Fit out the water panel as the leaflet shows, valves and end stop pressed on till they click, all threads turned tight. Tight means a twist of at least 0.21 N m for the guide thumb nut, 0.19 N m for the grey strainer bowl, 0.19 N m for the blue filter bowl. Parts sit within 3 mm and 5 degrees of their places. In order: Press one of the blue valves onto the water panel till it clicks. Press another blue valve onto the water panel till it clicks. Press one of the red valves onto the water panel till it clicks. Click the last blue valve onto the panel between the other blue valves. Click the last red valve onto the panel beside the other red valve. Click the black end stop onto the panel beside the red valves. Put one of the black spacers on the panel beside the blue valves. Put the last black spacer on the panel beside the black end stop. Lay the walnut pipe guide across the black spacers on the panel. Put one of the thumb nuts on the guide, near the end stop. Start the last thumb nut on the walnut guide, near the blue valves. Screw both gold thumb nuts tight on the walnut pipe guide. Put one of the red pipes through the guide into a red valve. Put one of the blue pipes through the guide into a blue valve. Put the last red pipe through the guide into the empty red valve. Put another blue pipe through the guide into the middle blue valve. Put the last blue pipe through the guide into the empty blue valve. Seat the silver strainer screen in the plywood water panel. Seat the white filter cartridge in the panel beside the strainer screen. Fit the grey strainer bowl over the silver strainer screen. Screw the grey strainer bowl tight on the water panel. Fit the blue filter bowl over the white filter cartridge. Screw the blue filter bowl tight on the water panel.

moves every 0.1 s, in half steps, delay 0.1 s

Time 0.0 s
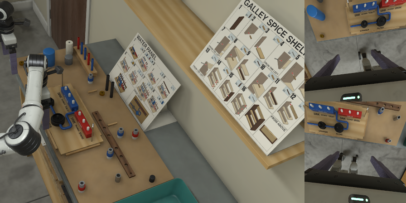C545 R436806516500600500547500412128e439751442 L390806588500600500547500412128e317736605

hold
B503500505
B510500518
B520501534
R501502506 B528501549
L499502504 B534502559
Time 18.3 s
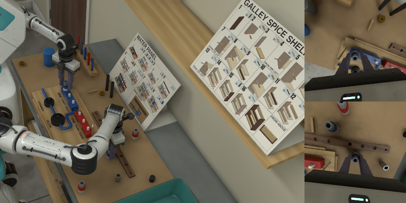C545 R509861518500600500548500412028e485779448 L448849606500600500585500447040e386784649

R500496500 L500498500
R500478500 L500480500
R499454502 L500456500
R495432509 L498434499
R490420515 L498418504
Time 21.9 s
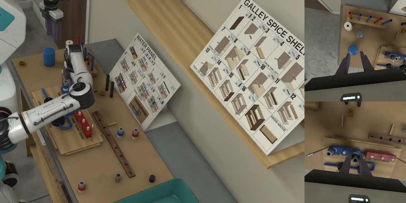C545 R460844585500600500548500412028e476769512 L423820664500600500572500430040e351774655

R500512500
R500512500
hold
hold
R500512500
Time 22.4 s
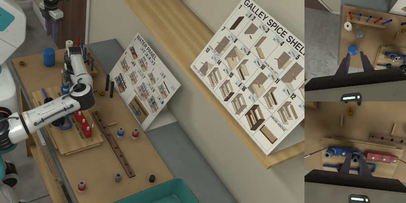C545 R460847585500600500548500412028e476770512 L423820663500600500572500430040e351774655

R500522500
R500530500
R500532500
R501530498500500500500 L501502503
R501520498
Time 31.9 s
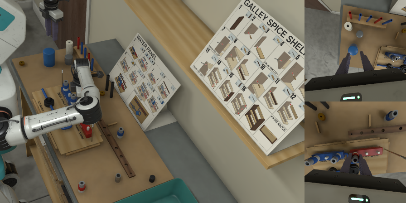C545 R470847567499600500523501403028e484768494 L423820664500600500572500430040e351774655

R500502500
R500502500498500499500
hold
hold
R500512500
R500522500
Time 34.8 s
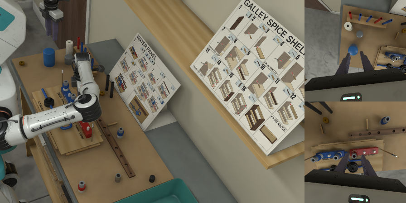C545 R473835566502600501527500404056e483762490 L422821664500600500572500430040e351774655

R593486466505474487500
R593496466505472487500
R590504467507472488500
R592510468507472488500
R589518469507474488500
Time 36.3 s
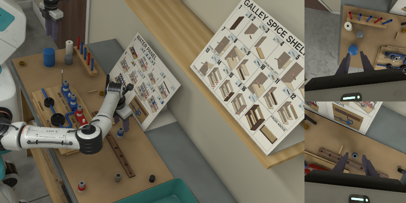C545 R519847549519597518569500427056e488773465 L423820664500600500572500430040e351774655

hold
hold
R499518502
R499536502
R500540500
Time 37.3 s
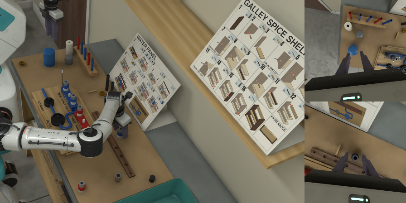C545 R520860549519597517569500427056e489779466 L423820664500600500572500430040e351774655

hold
R500498500500500500460
R500500500500500500460
R500500500500500500460
hold
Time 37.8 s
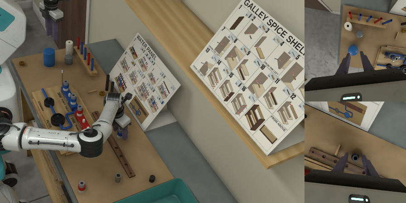C545 R519861549519597518569500427056e489780466 L423820664500600500572500430040e351774655

R500500500500500500460
R500500500500500500468
R500496500
R496476503500498500500
R492454507
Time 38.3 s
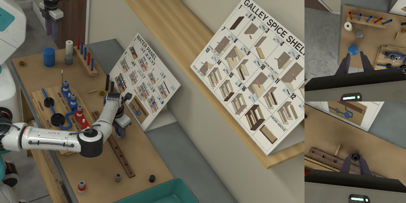C545 R519860549519597517569500428028e489780466 L423820664500600500572500430040e351774655

R477436517500492500500
R459428530500484500500
R442430541500480500500
R433436548500478500500
R428442554500474500500e494466537
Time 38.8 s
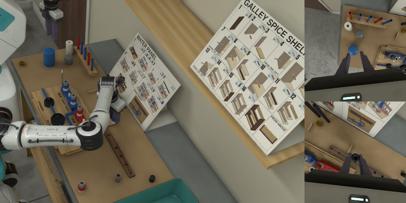C545 R509842557517596520578500437028e488772468 L423820664500600500572500430040e351774655

R424450557499474502500e492468544
R420456557499472502500e492476548
R419460558500472500500e490480552
R418466560502472501500e488480552
R416474559501470503500
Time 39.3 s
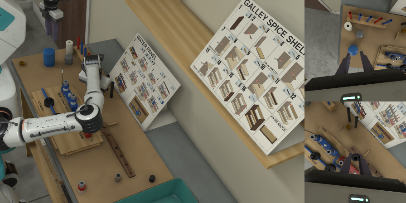C545 R484828575510597524592500462028e485763484 L423820664500600500572500430040e351774655

R415482561500470500500
R414492563500470500500
R414506563502470501500
R420524557502472501500
R438542544502478501500
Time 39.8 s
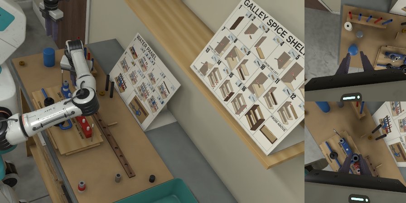C545 R463827590503597525599500487028e481763499 L423820664500600500572500430040e351774655

R456554531502486501500
R476554519502492501500
R489546508
R497534501500498500500
R500522500
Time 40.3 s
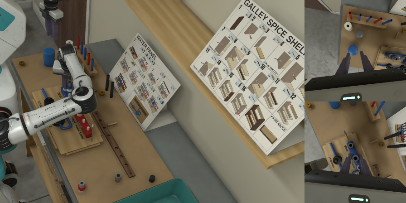C545 R454841596500597526600500497028e479770508 L423820664500600500572500430040e351774655

R500512500
R500508500
hold
hold
hold
R500504500
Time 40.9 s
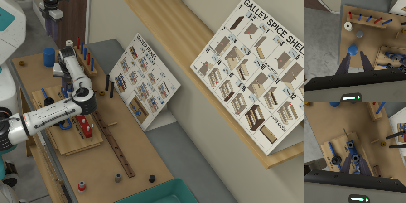C545 R454843596501597526600500498028e479771508 L423820664500600500572500430040e351774655

R500510500
R500512500
R500512500
R500512500
R500512500
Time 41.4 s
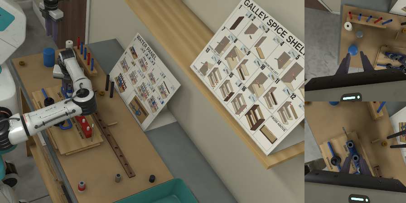C545 R454846596501597526600500498028e479773509 L423820664500600500572500430040e351774655

hold
hold
R501514498
R501524498e500502500
R501530498e500504500
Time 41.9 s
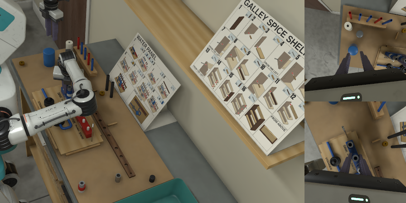C545 R454848596501597526600500498028e479774508 L423820664500600500572500430040e351774655

R500532500e500514504
hold
hold
R501510498
R501498498
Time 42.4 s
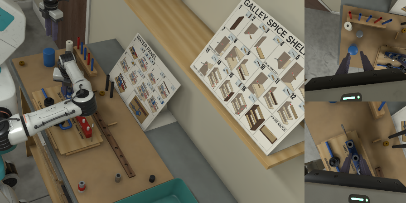C545 R454849596501596527600500497028e479774509 L422820663500600500572500430040e351774655

R501496498
hold
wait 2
R501496498500500500512
hold
hold
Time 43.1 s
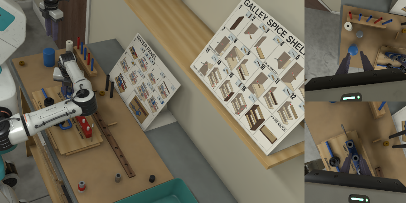C545 R454849596500597526600500498028e479774509 L423820664500600500572500430040e351774655

hold
R498498499
hold
R500498500
R500476500
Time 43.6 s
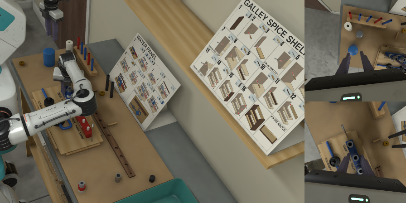C545 R454849596500597526600500498040e479773509 L423820664500600500572500430040e351774655

R500452496500502500516
R504438480498506499500
R510438456496510500500
R518456428496518500500
R524476404495524502500
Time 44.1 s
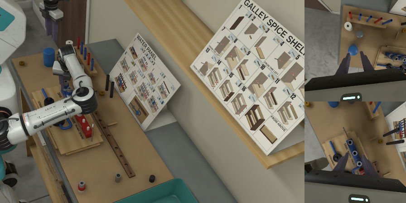C545 R456835589502597524600500491056e481765500 L423820664500600500572500430040e351774655

R527488394495524502500
R526492392492526502500e515480413
R526496392492526502500
R525498393492526502500
R526502392492526502500
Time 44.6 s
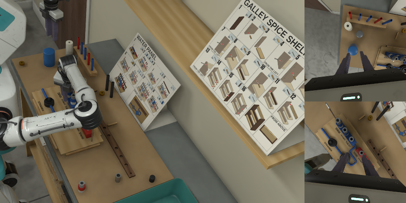C545 R463832560506598519595500468056e485761475 L423820664500600500572500430040e351774655

R525502391491526504500
R525502391491526504500e490504404
R525504391492526502500e482506402
R525506391494526503500e475516403
R524508392493526505500e471524403
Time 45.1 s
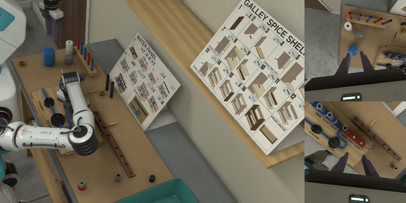C545 R469832533507599512585500447056e483763452 L423820664500600500572500430040e351774655

R524510392493526505500e463530403
R524510392493526505500e455534406
R524512392493526505500e448538411
R525514393493526505500e442540417
R525518395493526505500
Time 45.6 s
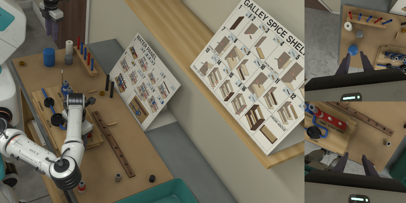C545 R476835503505600506569501428056e471772424 L423820664500600500572500430040e351774655

R524522397494526506500
R521524407495522504500
R517528423495518504500
R512532443496514503500
R509532462496510500500
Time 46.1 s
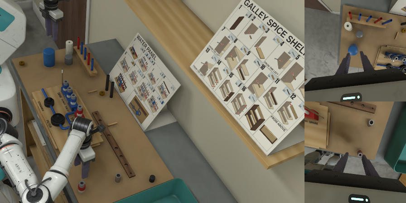C545 R482842476500600502550501414056e452785406 L423820664500600500572500430040e351774655

R505526482
R500520496
R500514500500500500500
R500508500
R500504500
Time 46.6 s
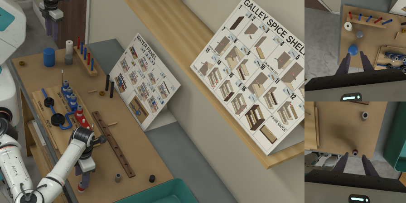C545 R483847472500600500548500412056e450786405 L423820664500600500572500430040e351774655

hold
hold
R502518501
R504534502
R504540502
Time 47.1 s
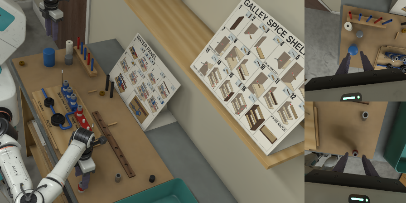C545 R483849472500600500548500412056e450787405 L423820664500600500572500430040e351774655

R502538501
R500536500
R500534500
R500522500
hold
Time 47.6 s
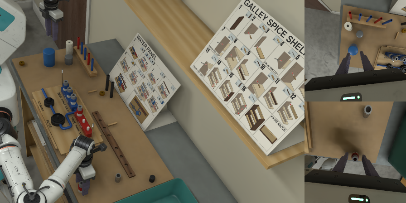C545 R483860472500600500548500412056e451787405 L423820664500600500572500430040e351774655

hold
R500498500500500500460
R500500500500500500460
R500500500500500500460
R500500500
R500500500500500500460
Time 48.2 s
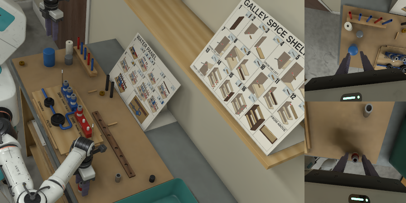C545 R483861472500600500548500412043e451787405 L423820664500600500572500430040e351774655

R500500500500500500468
R500496500
R499476506
R499456515500504500500
R497448544500512500500
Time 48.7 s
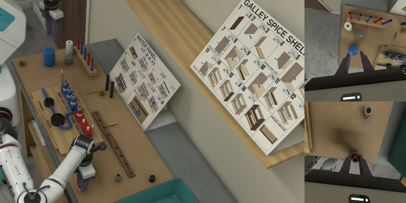C545 R483857473500600500547500412028e451787405 L423820664500600500572500430040e351774655

R494448570500520500500
R491454588499524502500e577456564
R492462600500526500500e580448579
R492470604500528500500e574452585
R491478606502528501500e564458591
